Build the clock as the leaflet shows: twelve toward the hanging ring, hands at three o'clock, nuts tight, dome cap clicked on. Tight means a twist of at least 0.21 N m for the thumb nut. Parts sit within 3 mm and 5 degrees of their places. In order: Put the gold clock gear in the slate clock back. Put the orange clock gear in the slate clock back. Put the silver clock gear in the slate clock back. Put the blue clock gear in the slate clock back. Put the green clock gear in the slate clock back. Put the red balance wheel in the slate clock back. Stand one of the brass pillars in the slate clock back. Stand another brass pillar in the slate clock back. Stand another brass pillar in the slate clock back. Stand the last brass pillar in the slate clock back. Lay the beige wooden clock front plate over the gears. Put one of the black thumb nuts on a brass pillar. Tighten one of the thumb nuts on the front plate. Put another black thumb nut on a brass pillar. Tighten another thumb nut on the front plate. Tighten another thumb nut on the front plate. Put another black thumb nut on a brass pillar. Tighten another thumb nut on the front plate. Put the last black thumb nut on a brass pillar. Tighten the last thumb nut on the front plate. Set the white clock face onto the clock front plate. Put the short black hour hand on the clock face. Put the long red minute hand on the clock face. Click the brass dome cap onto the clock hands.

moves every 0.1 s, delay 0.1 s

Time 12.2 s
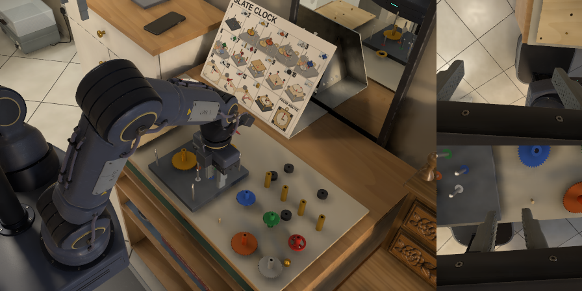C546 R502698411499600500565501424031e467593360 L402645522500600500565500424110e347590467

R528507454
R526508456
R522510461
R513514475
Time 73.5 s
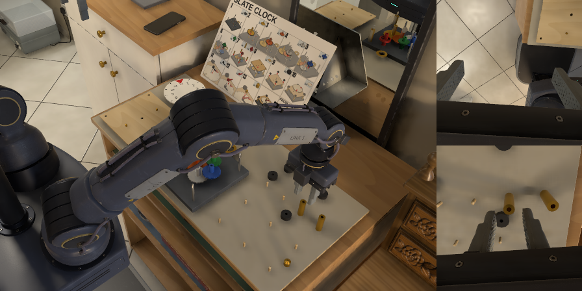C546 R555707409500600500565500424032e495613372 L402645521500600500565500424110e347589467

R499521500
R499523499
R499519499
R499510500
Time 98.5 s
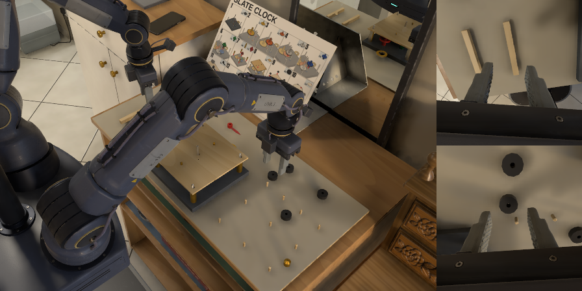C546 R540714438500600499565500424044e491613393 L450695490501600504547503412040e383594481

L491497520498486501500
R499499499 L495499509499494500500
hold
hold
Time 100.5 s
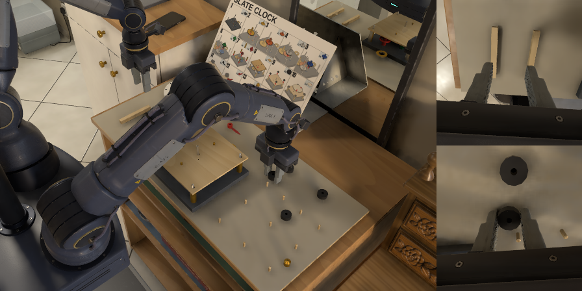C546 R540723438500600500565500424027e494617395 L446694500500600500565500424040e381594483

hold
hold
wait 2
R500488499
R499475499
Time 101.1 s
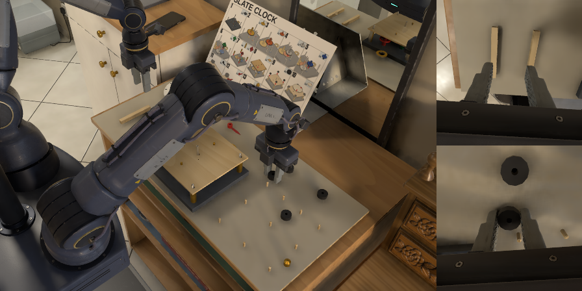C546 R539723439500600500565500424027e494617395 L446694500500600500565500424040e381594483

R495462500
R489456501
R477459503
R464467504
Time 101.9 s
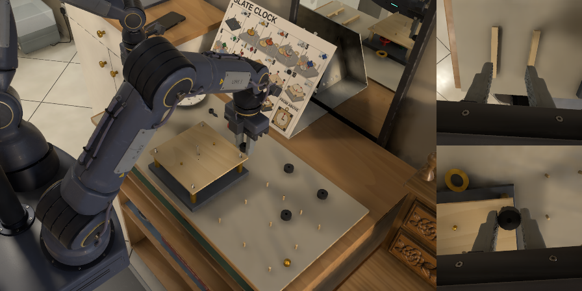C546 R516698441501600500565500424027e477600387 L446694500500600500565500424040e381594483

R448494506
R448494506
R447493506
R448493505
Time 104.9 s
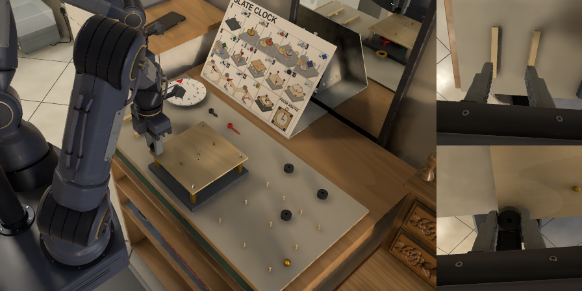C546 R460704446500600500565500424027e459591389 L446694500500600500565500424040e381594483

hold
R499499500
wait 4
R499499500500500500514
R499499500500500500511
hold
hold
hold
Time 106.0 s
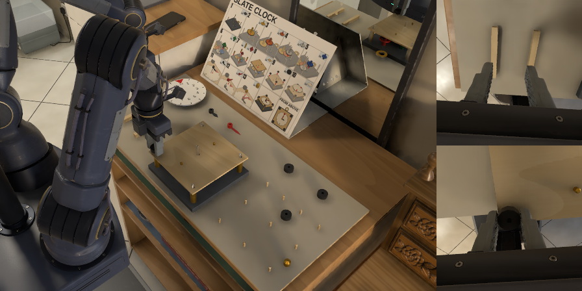C546 R460705446500600500565500424027e459592390 L446694500500600500565500424040e381594483

hold
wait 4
R500500498
R500500497
R500500498
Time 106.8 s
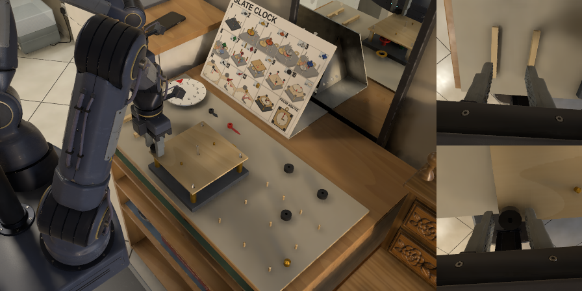C546 R460705446500600500565500424038e459592390 L446694500500600500565500424040e381594483

hold
hold
R500497499
R500487499
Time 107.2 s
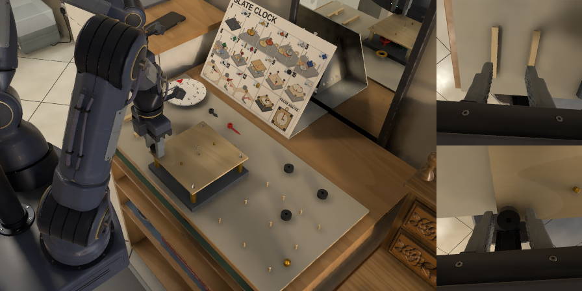C546 R460705446500600500565500424038e459592390 L446694500500600500565500424040e381594483

R502476499500500500506
R514469496
R529471493 L500499497500499500504
R542485490 L502499489500492500500
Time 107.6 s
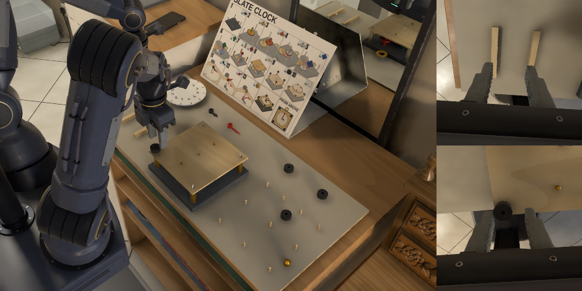C546 R465694445500600500565500424040e459590383 L446694500500600500565500424040e381594483

R549500488 L505499479500484500500
R552507488 L508498468500476500500
R552509488 L510498459500470500500
R554509487 L511498454500466500500
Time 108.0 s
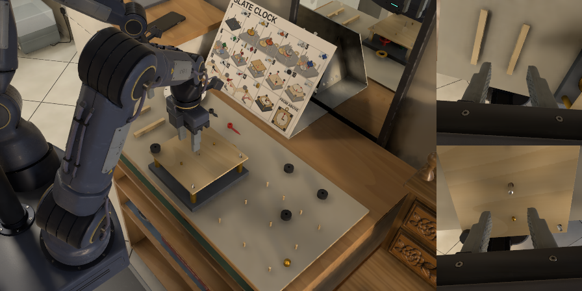C546 R486694440500600500565500424044e464591379 L449694489500600500584500446044e383593480

R552508488 L512498453500464500500
R552508489 L512498453500464500500
R552508488 L512498452499464500500
R552508488 L511497453499464500500
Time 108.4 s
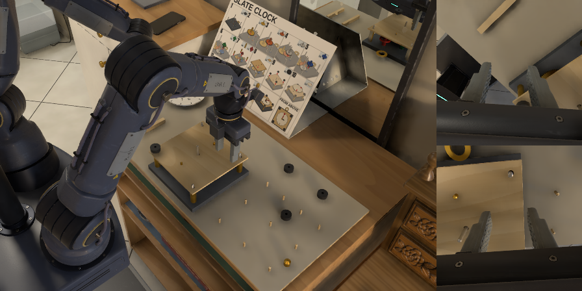C546 R510698435500600500565500424044e472596381 L454693469500600500600500497044e388591471

R552508488 L511498454500464500500
R552508488 L510501458500467500500
R551508489 L508505465499473499500
R551508489 L504510480499484499500
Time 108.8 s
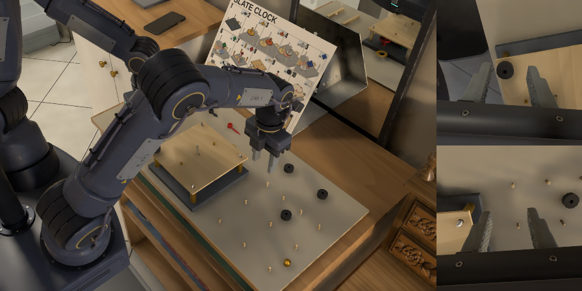C546 R534702430500600500565500424044e483603384 L459694449500600500588500547044e395590460

R551507489 L501512493500495500500
R553508489 L499508498
R552509489
R546514490
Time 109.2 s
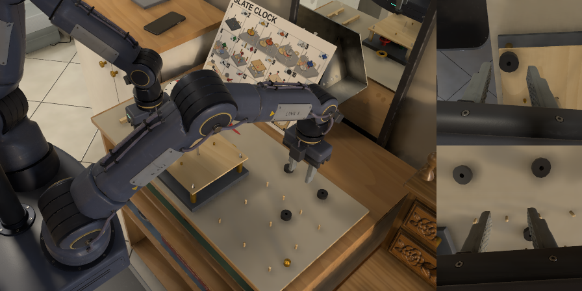C546 R557706425500600500565500424044e494615387 L460698446500600500584500555044e399591456

R537518493
R522519496
R508517498
R500509500
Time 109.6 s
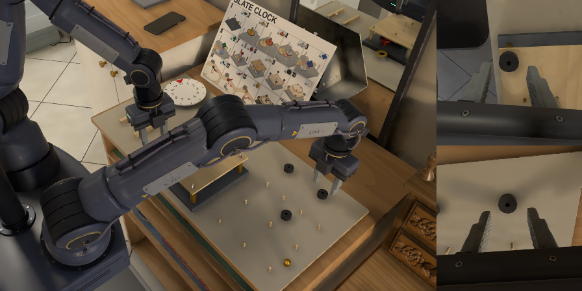C546 R571714422500600500565500424044e504630389 L460698446500600500584500555044e398591456

hold
hold
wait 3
R498499501 L499499500
hold
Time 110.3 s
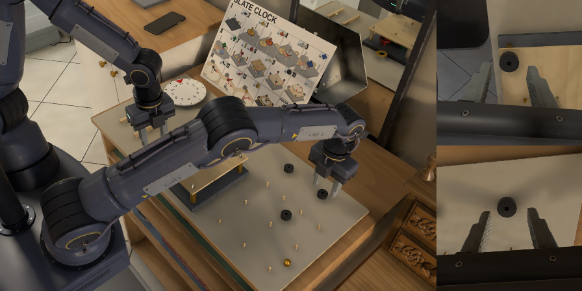C546 R571716422500600500565500424044e505631389 L460698446500600500584500554044e398591456

R498498501
hold
L499500500
R499501500 L499501500
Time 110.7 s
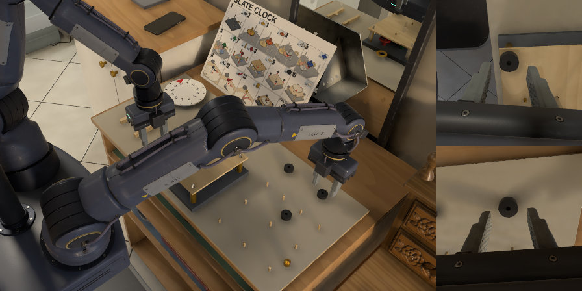C546 R571716422500600500565500424044e504631390 L460697446500600500584500554044e398591456

R499508501 L499508500
R499515501 L498515501
R498517500 L497517501
R499513500 L497513501
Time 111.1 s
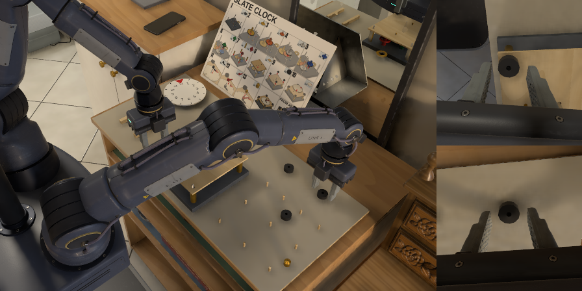C546 R571721423500600500565500424044e505633390 L460702446500600500584500554044e401592456

R498507500 L498507501
hold
hold
R499499500501500500460 L499500500500500500460
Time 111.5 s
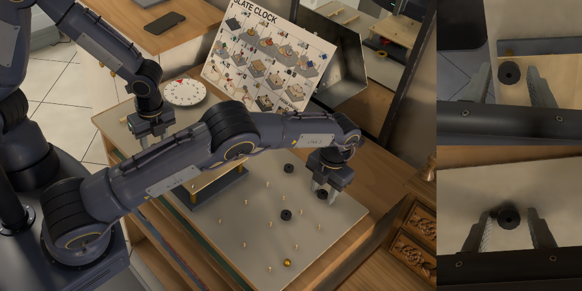C546 R571723423500600500565500424044e506634390 L460705446500600500584500554044e403593455

R499499500500500500460 L499500500500500500460
R499499500500500500460 L499499500500500500460
hold
R499498500500500500471 L499499500500500499464
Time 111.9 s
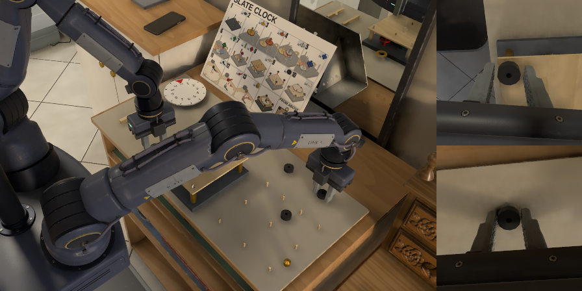C546 R571724423500600500565500424027e506634390 L460705446500600500584500554029e403593455

hold
hold
L499499500500500500500
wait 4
R496488501500497499500
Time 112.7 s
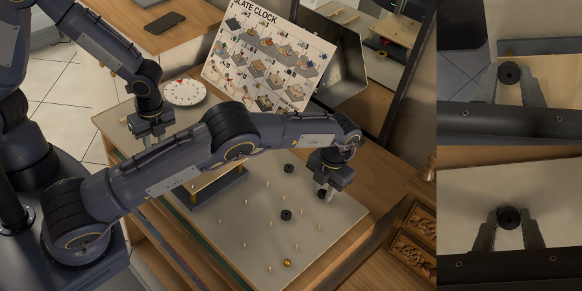C546 R571723423500600500565500424027e506634390 L460705446500600500584500554026e403593455

R492478503500491499500
R479477507500475500500
R467482510500458501500
R461482512500450500500
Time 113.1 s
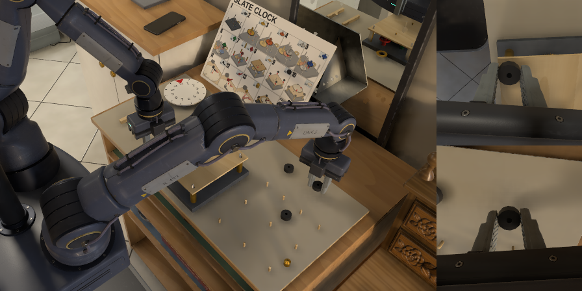C546 R565716425500600500583500445027e503628389 L460705446500600500584500554026e403593455

R459482513500448500500
R459482513500447500500
R460483513499448500500
R459482513499447500500
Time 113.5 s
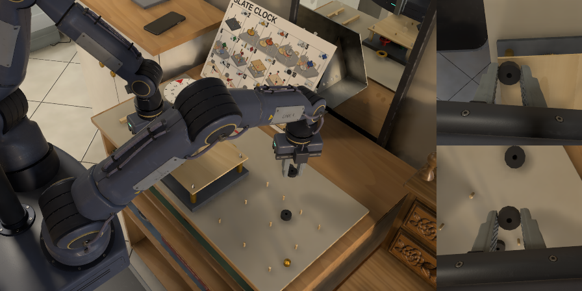C546 R548709430501600501598499521027e496616383 L460705446500600500584500554026e403593456

R459482513500448500500
R460482513500448501500
R459482513500447501500
R460482513500448500500
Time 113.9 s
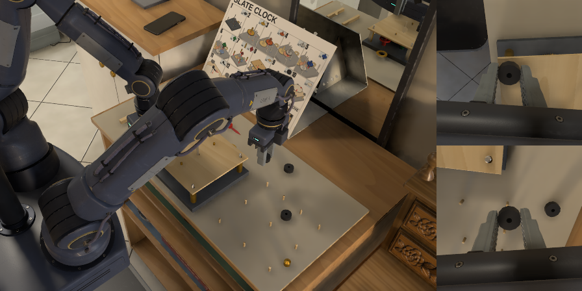C546 R530701436500600500552500585027e490609378 L460705446500600500584500554026e403593455

R463484511500452500500
R470491509499461500500
R479498506500472500500
R488506504500486500500
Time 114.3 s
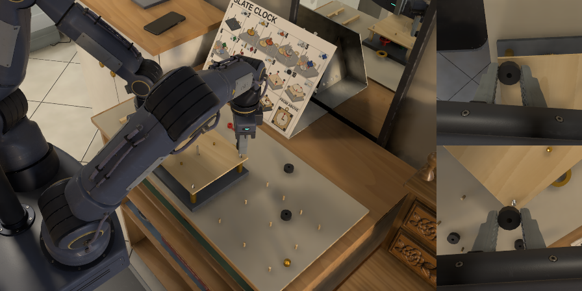C546 R516696441501600500490500599027e487605375 L460705446500600500584500554026e403593456

R495510501500496500500
R498507500
R499502500
hold
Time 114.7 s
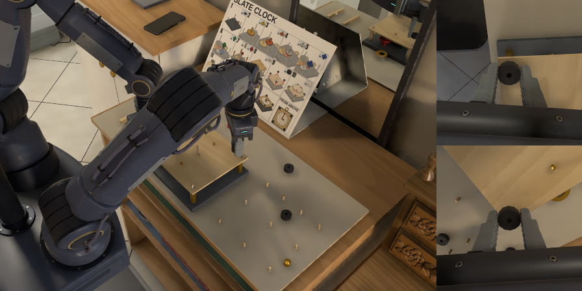C546 R514699441500600500482500598027e488606376 L460705446500600500584500554026e403593456

R499499500
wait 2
R504502501
R509505503
R507506502
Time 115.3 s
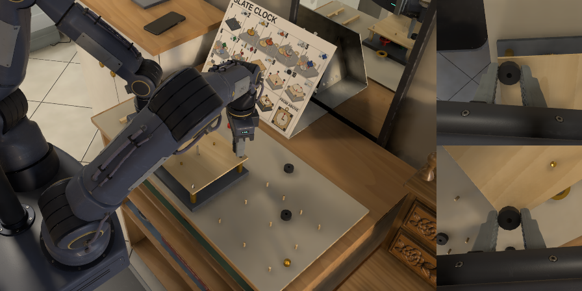C546 R516700442500600500482500598027e488606376 L460705446500600500584500554026e403593456

R502504501
R499501500
hold
hold
hold
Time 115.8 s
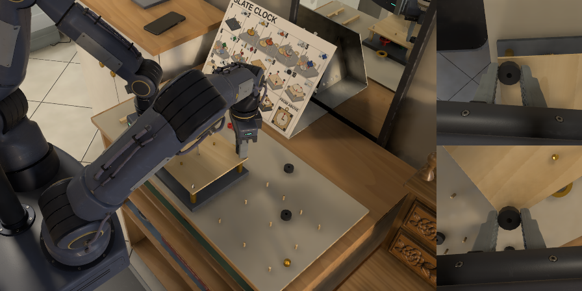C546 R517702442500600500482500598027e490608377 L460705446500600500584500554026e403593456

R499500500
R499503500
R499504499
R499504499
R498504500
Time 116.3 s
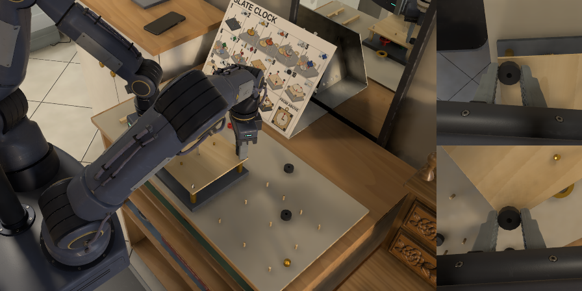C546 R517703442501600500482500598027e490608378 L460705446500600500584500554026e403593456

R499506500
R499503500
hold
hold
R499500500500525500500 L499500500500523500500
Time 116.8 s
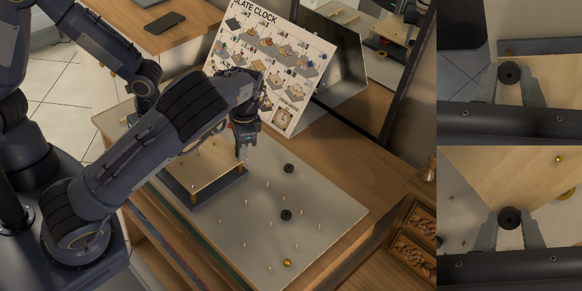C546 R517705442500600500482500598027e491609378 L460705446500600500584500554026e403593456

R499500500500549500500 L499500500500546500500
R499500500500558500500 L499500500500555500500
R499500500500557500500 L499500500500554500500
R499500500500558500500 L499500500500555499500
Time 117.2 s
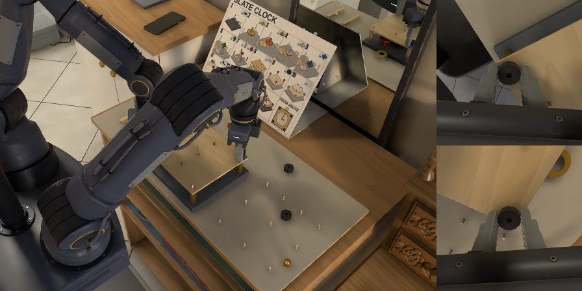C546 R517705442500600500539500592027e488607381 L460705446500600500600500502026e403594461

R499500500500558499500 L499500500500555499500e502507522
R499500500500559499500 L499500500500556500500
R499500500500558500500 L499500500500555500500
R499500500500559500500 L499500499500556499500
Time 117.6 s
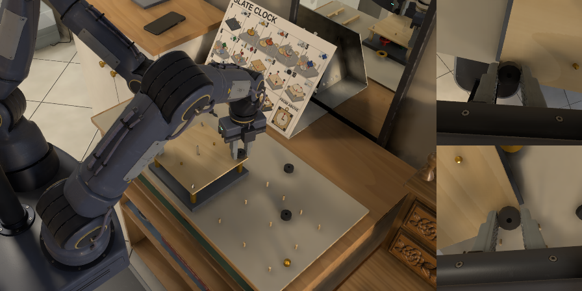C546 R517705442500600500596500529027e484604385 L460705446500600500569500428026e404597470

R499500500500558499500 L499500499500554499500
R499500500500558499500 L499500500500555500500
R499500500500558500500 L499500500500555500500
R499500500500557500500 L499500500500554500500
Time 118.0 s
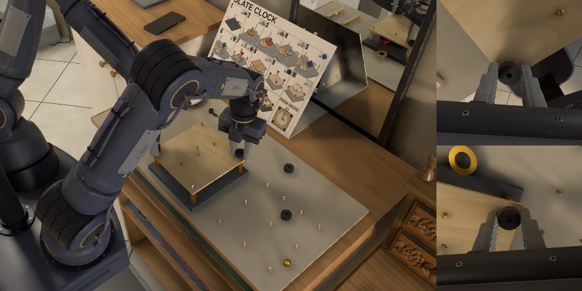C546 R517705442500600500582500443027e479602389 L460705446500600500491500400026e405600477

R499500500500558500500 L499500500500555500500
R499500500500557500500 L498500500500554499500e503512518
R499500500500557500500 L498500500500554499500
R500500500500558500500 L498500500501555500500
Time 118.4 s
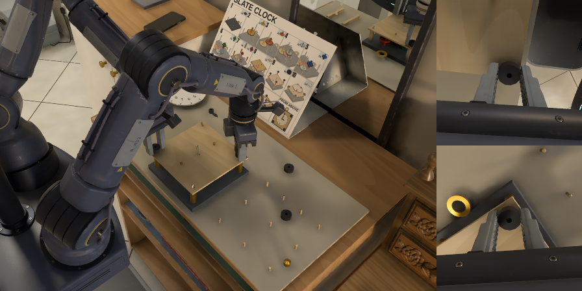C546 R516705442500600500508500400027e474600394 L460705446500600500420500440026e406604484

R500500500500558500500 L498500500501555500500
R500500500500558500500 L499500500500555500500
R500500500500557500500 L499500500500554499500
R500500500500557500500 L499500500500554499500e503516516
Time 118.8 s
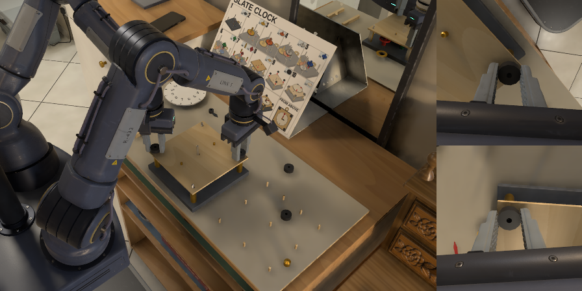C546 R517705442500600501428500431027e469600401 L460705446500600500402500520026e407610491

R500500500499556500500 L499500500500556499500
R500500500499545500500 L499500500500555499500
R500500500500532500500 L499500500500553499500
R500500500500516500500 L499500500500543500500
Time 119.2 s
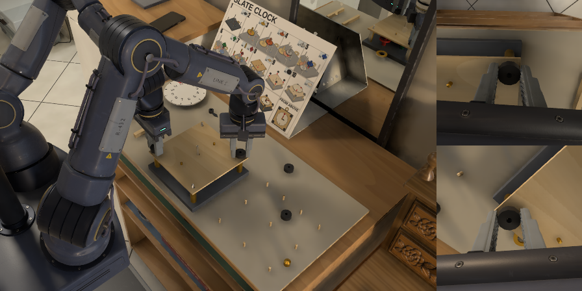C546 R517705442500600500400500503027e463600407 L460705446500600500449500586026e409616497

R500500500500504500515 L499500500500530500514e503511508
R500500500500500500507 L499500500500516500508
hold
hold
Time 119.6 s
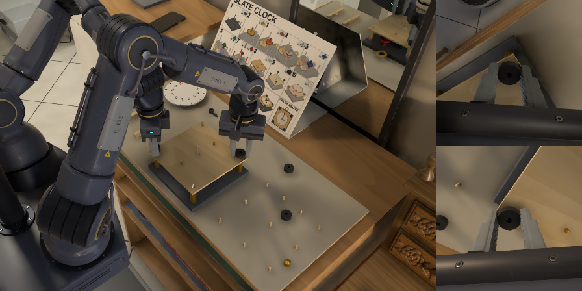C546 R517705442500600500402500518027e462601409 L460705446500600500495500600026e410621501

hold
R498499499500500500500
R498499499500496500500 L499499499500496499500
R499499499500477500500 L499499499500477500500
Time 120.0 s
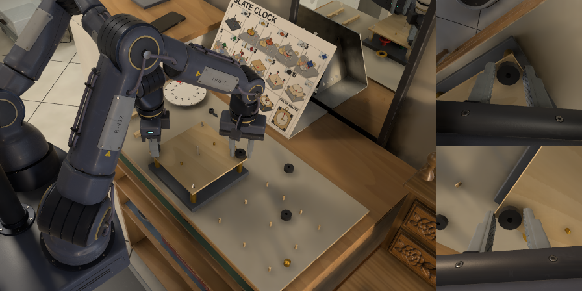C546 R517705442500600500402500518034e462601409 L460705446500600500495500600034e410621501

R499500499500457500500 L499500499500457500500
R499499499500448500500 L499499499500448500500
R499499499500446500500 L499499500500446500500e497487489
R499499500500446500500 L499499500500446500500
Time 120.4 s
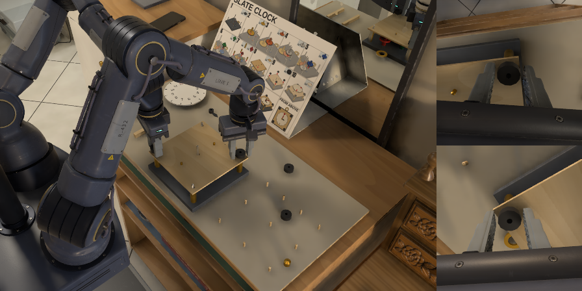C546 R517705442500600500407500464034e466600404 L460705446500600500444500583034e408615497

R499499500500447500500 L499500499500447500500
R499499500500447500500 L499499499500447500500
R499499499500446500500 L499499500500446500500
R499500499500447500500 L499499500499447500500
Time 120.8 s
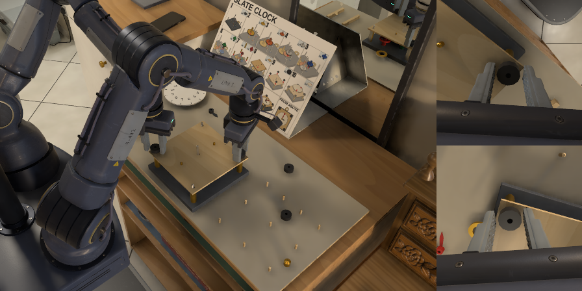C546 R517705442500600500463500407034e471600398 L460705446500600500401500515034e407609491

R499500500500446500500 L500499499499447500500
R499499500500446500500 L499500500500447500500e499492487
R499499499500447500500 L499500500500447500500
R499499499500447500500 L499499500500447500500
